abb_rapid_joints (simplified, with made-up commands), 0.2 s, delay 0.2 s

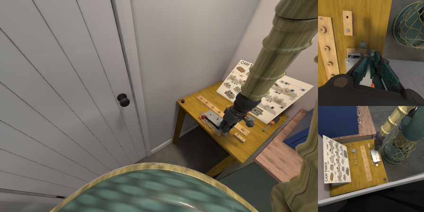R joints 148 -7 -16 132 39 -23 104, 539 -309 870, 0 0 -100, -49 87 0, 8. Torso joints 564. Camera 130 14 1414, 69 12 -72, 17 -98 0
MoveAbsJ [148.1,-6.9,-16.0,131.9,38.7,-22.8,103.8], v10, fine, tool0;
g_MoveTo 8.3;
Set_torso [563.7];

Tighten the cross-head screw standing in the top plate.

MoveAbsJ [146.6,-12.3,-18.4,132.0,48.0,-27.0,121.4], v150, fine, tool0;
g_MoveTo 14.0;
